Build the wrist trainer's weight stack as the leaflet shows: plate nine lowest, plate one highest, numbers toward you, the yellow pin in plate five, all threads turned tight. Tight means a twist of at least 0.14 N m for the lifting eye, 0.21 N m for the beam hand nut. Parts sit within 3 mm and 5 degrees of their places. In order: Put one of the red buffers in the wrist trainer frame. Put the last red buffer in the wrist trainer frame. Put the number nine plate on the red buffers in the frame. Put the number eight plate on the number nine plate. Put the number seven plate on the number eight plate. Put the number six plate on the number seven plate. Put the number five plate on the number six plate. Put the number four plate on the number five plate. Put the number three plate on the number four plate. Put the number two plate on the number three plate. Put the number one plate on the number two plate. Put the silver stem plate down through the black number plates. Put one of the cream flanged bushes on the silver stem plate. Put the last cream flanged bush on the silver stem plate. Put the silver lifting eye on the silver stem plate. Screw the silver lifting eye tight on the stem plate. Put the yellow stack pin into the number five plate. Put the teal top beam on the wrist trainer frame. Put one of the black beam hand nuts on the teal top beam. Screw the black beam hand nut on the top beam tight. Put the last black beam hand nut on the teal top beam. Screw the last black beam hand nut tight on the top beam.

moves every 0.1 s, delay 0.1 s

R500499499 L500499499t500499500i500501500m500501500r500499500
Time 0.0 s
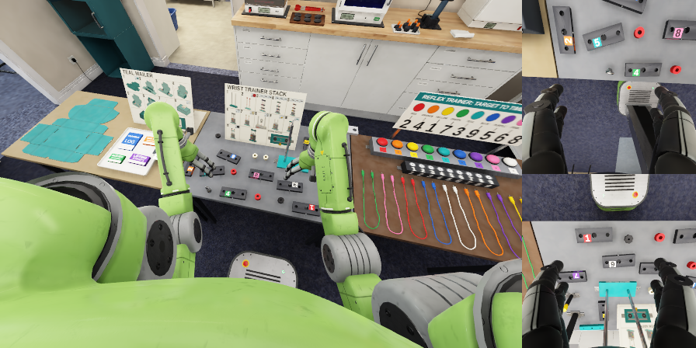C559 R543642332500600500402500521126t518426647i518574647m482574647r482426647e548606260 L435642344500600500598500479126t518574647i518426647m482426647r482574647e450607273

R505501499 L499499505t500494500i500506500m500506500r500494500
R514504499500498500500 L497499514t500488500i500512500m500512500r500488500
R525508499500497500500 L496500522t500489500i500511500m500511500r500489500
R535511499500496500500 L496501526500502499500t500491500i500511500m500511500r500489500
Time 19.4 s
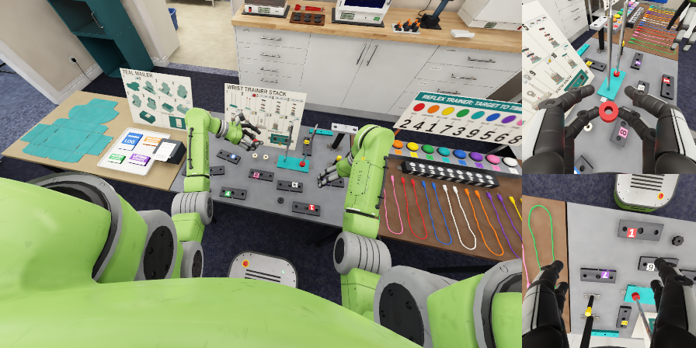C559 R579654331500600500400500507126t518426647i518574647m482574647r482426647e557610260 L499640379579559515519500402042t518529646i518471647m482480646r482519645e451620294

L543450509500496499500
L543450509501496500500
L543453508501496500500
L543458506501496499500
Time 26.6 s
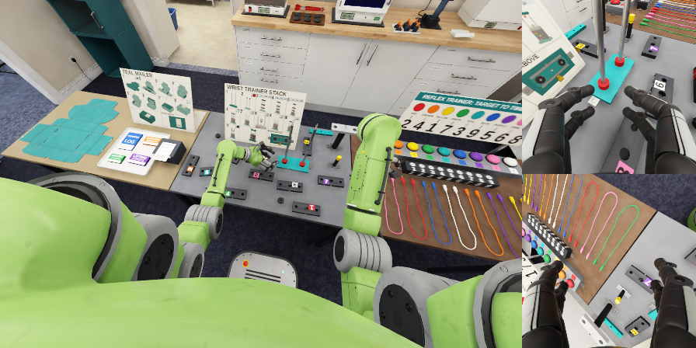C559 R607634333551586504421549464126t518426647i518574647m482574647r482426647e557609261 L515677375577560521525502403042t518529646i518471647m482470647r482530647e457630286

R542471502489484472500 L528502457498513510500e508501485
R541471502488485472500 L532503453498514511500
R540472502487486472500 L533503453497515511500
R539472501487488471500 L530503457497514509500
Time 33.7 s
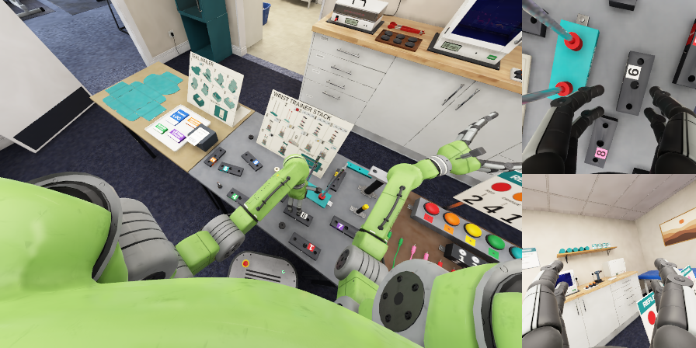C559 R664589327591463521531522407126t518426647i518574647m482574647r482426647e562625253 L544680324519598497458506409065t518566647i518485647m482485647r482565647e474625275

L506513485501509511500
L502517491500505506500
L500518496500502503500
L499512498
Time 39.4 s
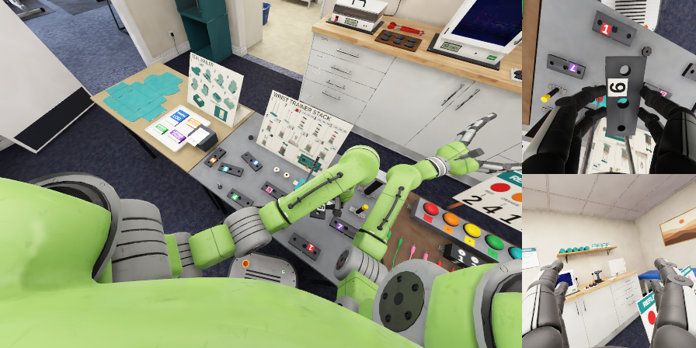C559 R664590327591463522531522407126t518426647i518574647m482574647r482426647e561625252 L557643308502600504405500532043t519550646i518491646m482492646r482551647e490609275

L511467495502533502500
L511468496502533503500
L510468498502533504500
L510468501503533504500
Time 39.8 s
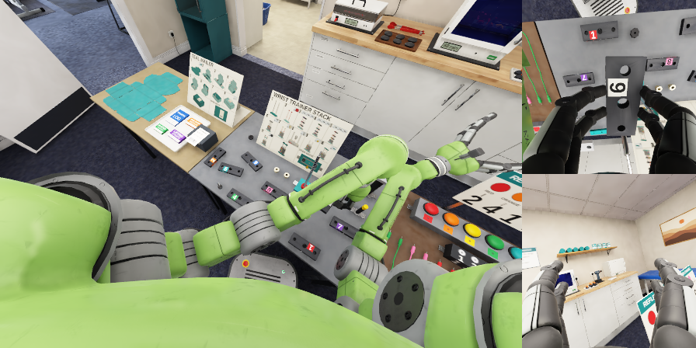C559 R664589327591463522531522407126t518426647i518574647m482574647r482426647e561625252 L562631306501600506431497572043t519550646i518491646m482492646r482551647e495600275

L509470505503533503500
L507472510503533503500
L504476516503534502500
L502479522503534501500
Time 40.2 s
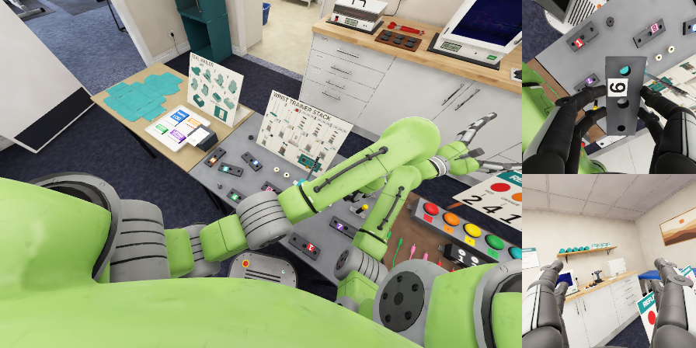C559 R664589327591463522531522407126t518426647i518574647m482574647r482426647e561625252 L566620309500600509473491596043t519550646i518491646m482492646r482551647e500589276

L498483527503534501500
L495484531503533500500
L490487533501533500500
L487490534499531501500
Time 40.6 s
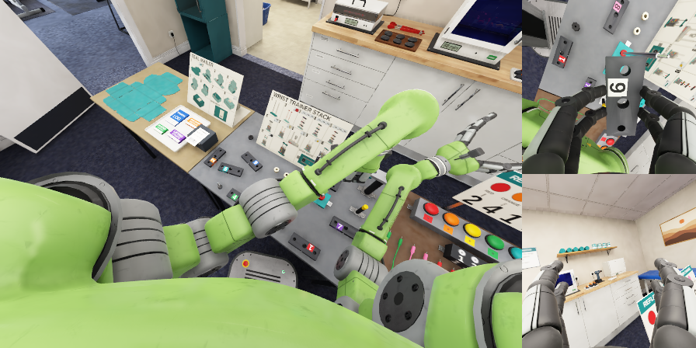C559 R664589327591463522531522407126t518426647i518574647m482574647r482426647e561625252 L566614321503599511521489597043t519550646i518491646m482492646r482551647e502585281

L486492530498527502500
L488496524498523502500
L490500517499517502500
L492506510499511501500
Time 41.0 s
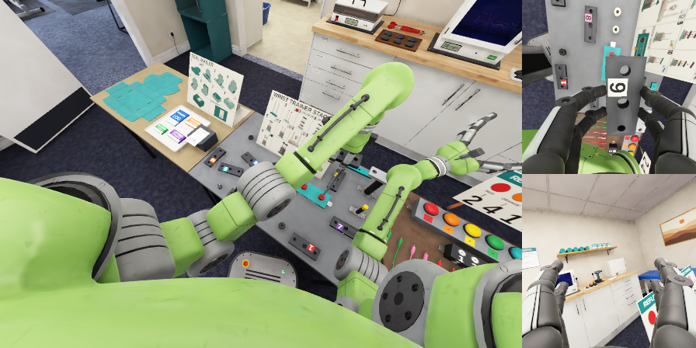C559 R664589327590463522531522407126t518426647i518574647m482574647r482426647e561625252 L562612333503600505555494583043t519550646i518491646m482492646r482551647e502582289

L495509504500505500500
L497511500
L498507499
Li500539473m500539472r501454490
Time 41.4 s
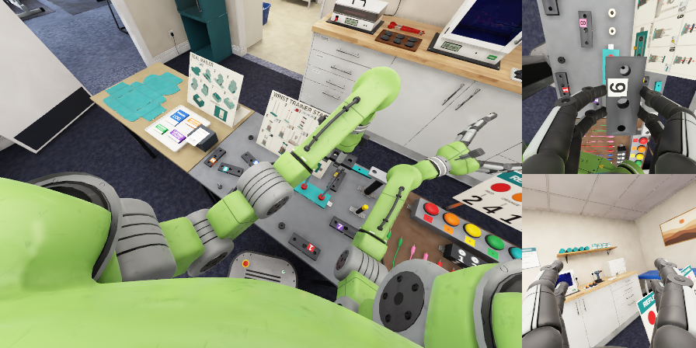C559 R664589326590463522531522407126t518426647i518574647m482574647r482426647e561625252 L561617335503600504561495579043t519550646i518491646m482492646r482551647e501585291

hold
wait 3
L497496498
hold
hold
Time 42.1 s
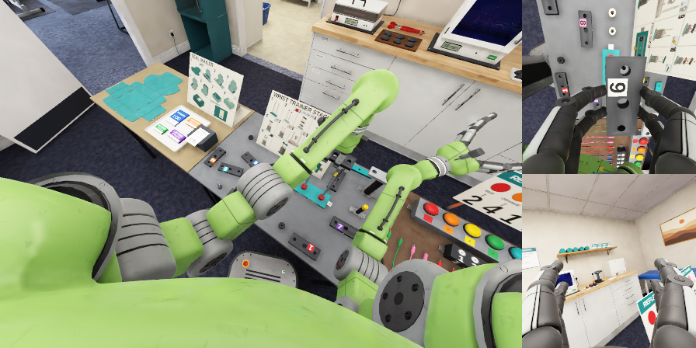C559 R664589327590463522531522407126t518426647i518574647m482574647r482426647e561625252 L560617335503600504561495579043t519550646i518491646m482492646r482551647e501586291

hold
L499502499501502499500
L500506500501503499500
L499511500500503499500e500509501
L499511500e498507500
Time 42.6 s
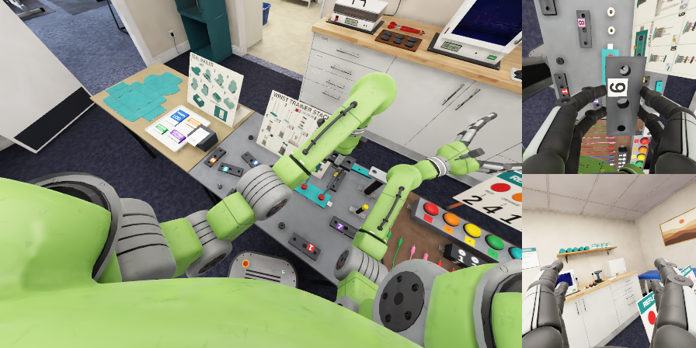C559 R664589327590463522531522407126t518426647i518574647m482574647r482426647e561625252 L561619335503600504562495578043t519550646i518491646m482492646r482551647e501588291

L498511499e498506499
L498508498e499504499
L498503498
hold
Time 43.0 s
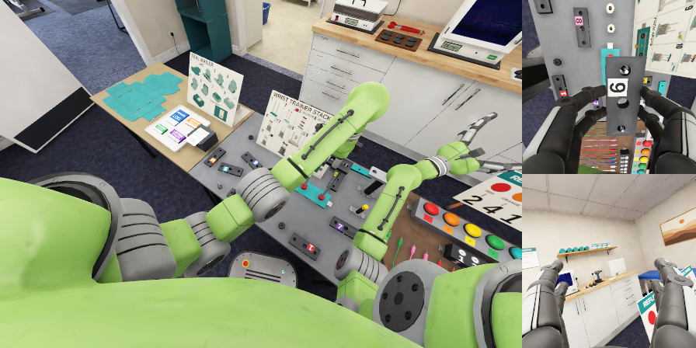C559 R664589327590463522531522407126t518426647i518574647m482574647r482426647e561625252 L561625335504600504563495577043t519550646i518491646m482492646r482551647e500590291

hold
hold
L499501500501499499500
L499506500
L499512500501499500500e499507499
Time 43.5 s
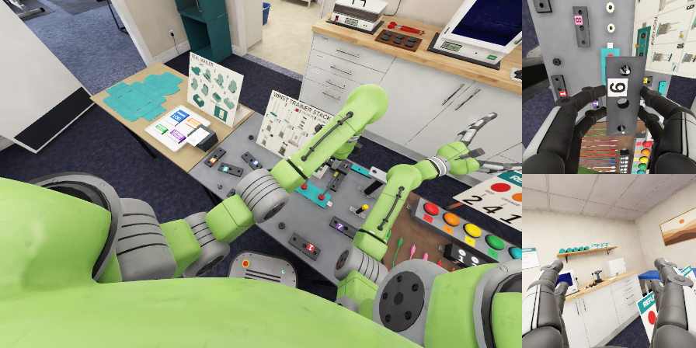C559 R664589327590463522531522407126t518426647i518574647m482574647r482426647e561625252 L561625335504600504563494577043t519550646i518491646m482492646r482551647e500591291

L498517499e498508498
L498528499i501538475m501539474r501455491
L499539500i501539474m501539473r501455491
L499549500501500499500
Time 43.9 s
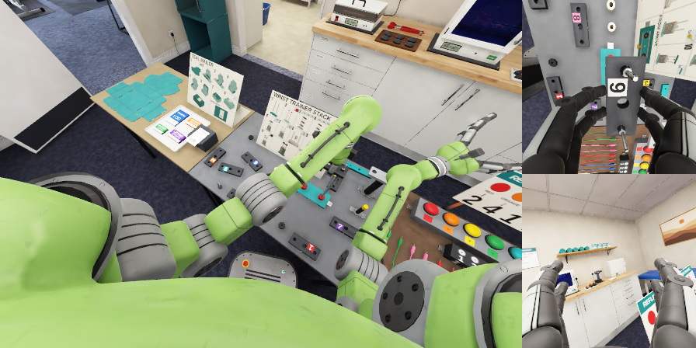C559 R664589327590463522531522407126t518426647i518574647m482574647r482426647e561625252 L561634336504600505562494578043t519549646i518490646m482491646r482551647e499596290

L498554499i501539473m501540472r501455491
L498558499i501540472m501539473r501456490
L499557499i501540473m501540472r501455491
L499555499
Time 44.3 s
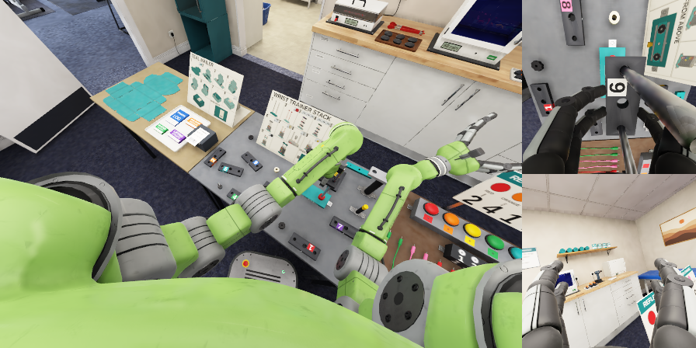C559 R664589327590463522531522407126t518426647i518574647m482574647r482426647e561625252 L561656336504600504563494578043t519549646i518490646m482491647r482550647e497608289

L499552499
L499544499
L499535499
L499524499
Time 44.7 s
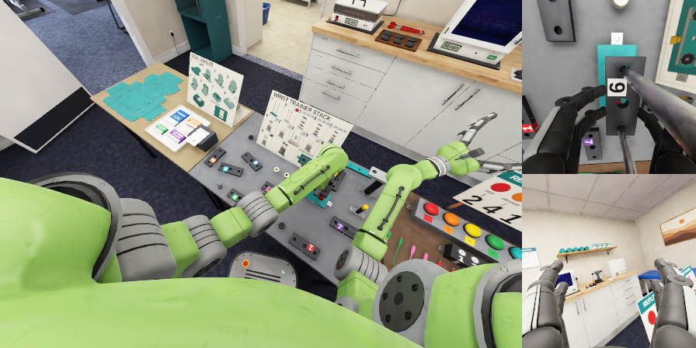C559 R664589327591463522531522407126t518426647i518574647m482574647r482426647e561625252 L561679336503600504563495578043t519549646i518490646m482491647r482550647e496616288

L499517499
L499510499
L499505499
L499501499
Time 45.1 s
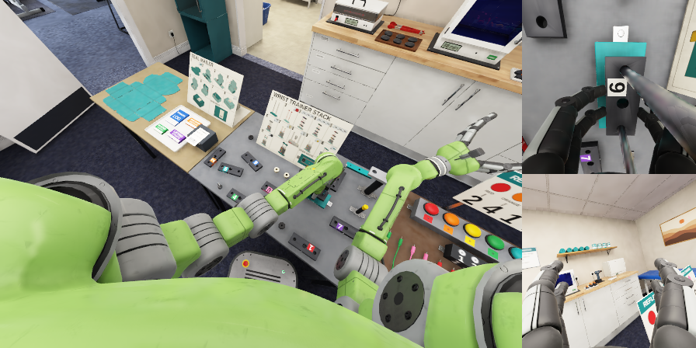C559 R664589327591463522531522407126t518426647i518574647m482574647r482426647e561625252 L561688336504600505562494578043t519549646i518490646m482491647r482550647e496618288

L499499499
hold
hold
Lt500512500i500501498m500501498r500510500
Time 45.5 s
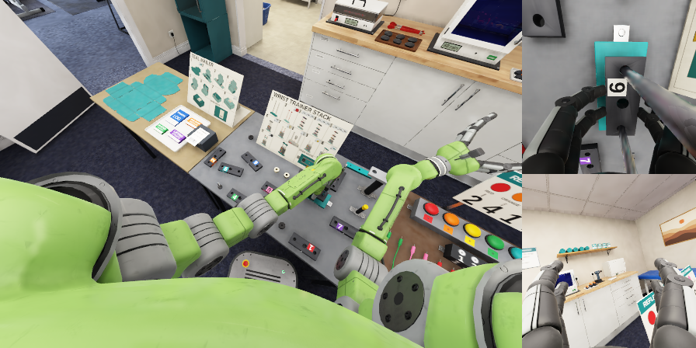C559 R664589327590463522531522407126t518426647i518574647m482574647r482426647e561625252 L561689336504600505562494578043t519549646i518490646m482491647r482550647e496619288

Lt500517498i500493499m500493499r500513499
Lt500521496r500516498
Lt500516497i500491500m500491500r500512498
L499502499t500505501i500497501m500496501r500505500
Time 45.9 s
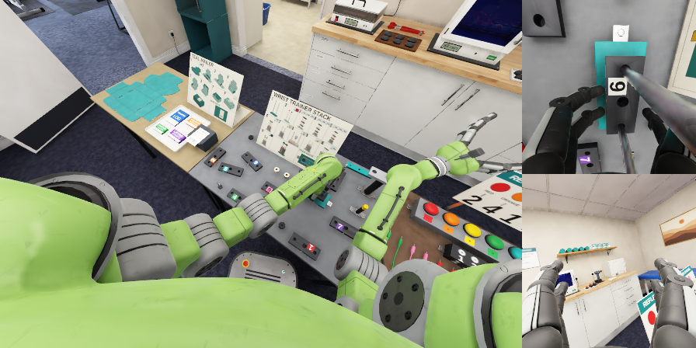C559 R664589327590463522531522407126t518426647i518574647m482574647r482426647e561625252 L561689336504600505562493578067t519568644i518485645m482486646r482564646e496619288

Lt500499503i500501501m500500501r500499501
L498500499t500495503i500503501m500502501r500497501
Lm500503500
hold
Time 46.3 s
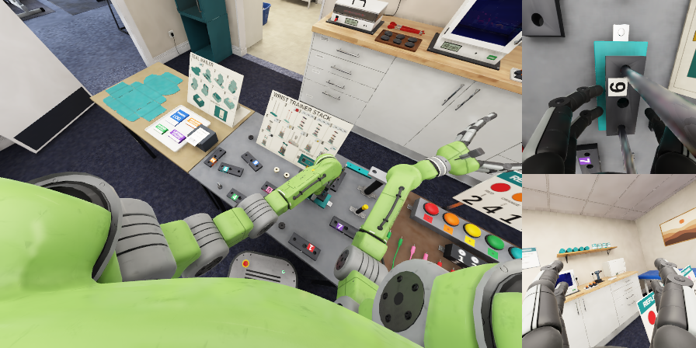C559 R664589327590463522531522407126t518426647i518574647m482574647r482426647e561625252 L561689336504600505562493578068t519569646i518484647m482484647r482565646e496619288

Lt500498500i500501500m500501500
hold
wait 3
L499490499
L499481498
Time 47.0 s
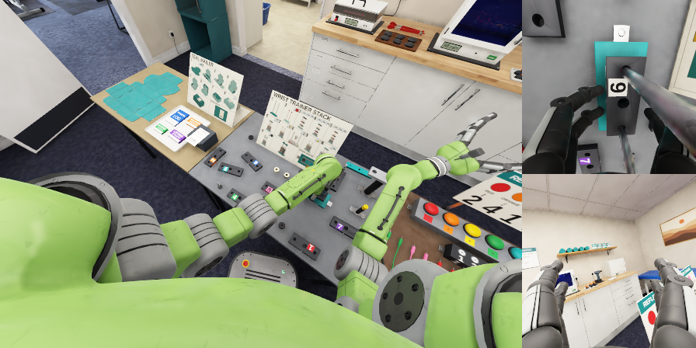C559 R664589327590463522531522407126t518426647i518574647m482574647r482426647e561625252 L561689336504600505562493578064t519566646i518485647m482485647r482565646e496619288

L496479494500500500500
L490484488
L484486479
L479488472
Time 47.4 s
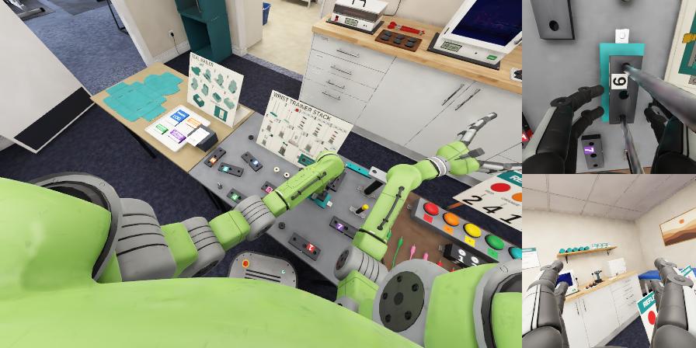C559 R664589327590463522531522407126t518426647i518574647m482574647r482426647e561625252 L558681333504600506562493578064t519566646i518485647m482485647r482565646e491620284

L479491470499496501500
L482493472499491500500
L487496476499482500500
L489499480499475500500
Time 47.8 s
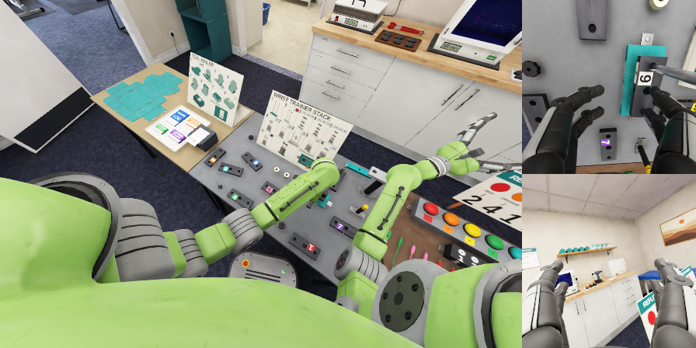C559 R664589327590463522531522407126t518426647i518574647m482574647r482426647e562625253 L551678322505600506556492583064t519566646i518485647m482485647r482565646e483623276

L489500487499469499500
L487500493499467499500
L485500500498466499500
L483501504498466498500
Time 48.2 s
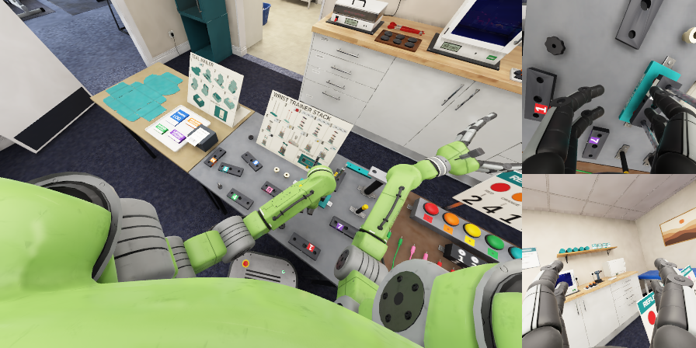C559 R664589327590463522531522407126t518426647i518574647m482574647r482426647e561625253 L547678317503600507521493598064t519566646i518485647m482485647r482565646e479623273

L482501507498466498500
L482500508498465499500
L483500508498465499500e494500502
L484501508498466499500e494501501
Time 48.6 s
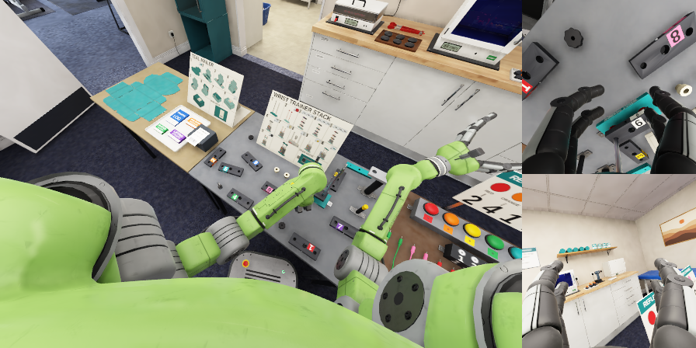C559 R664589327590463522531522407126t518426647i518574647m482574647r482426647e562625253 L540678320503600505466496594064t519566646i518485647m482485647r482565646e475623273

L484501508498466499500
L485500508499466499500
L484501508499466499500
L484501508499466499500
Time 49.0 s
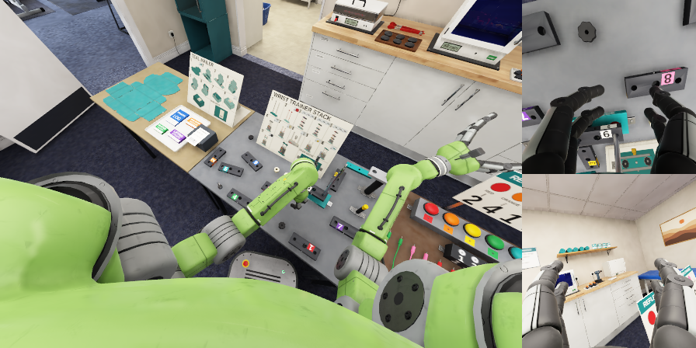C559 R664589327590463522531522407126t518426647i518574647m482574647r482426647e562625253 L534679324502600504430499571064t519566646i518485647m482485647r482565646e473622273

L484500508499465499500
L484501508499465499500
L484501509499466499500
L483502509498466500500
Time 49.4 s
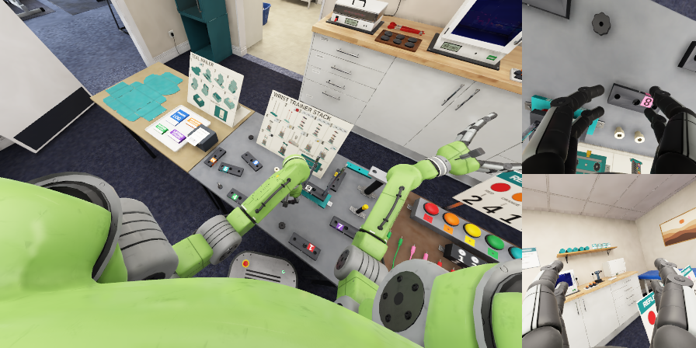C559 R664589327590463522531522407126t518426647i518574647m482574647r482426647e562625253 L528679327502600503404501529064t519566646i518485647m482485647r482565646e470621273

L484501509499466500500
L484503508499465500500
L484503508499465499500
L484504509499466499500
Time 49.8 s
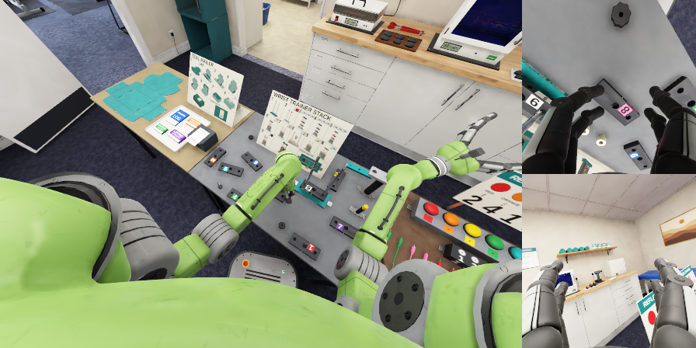C559 R664589327590463522531522407126t518426647i518574647m482574647r482426647e562625253 L521680332501600502404501474064t519566646i518485647m482485647r482565646e468619274

L484504509500467500500
L484506508499467500500
L487509506499472500500
L490512505500478500500
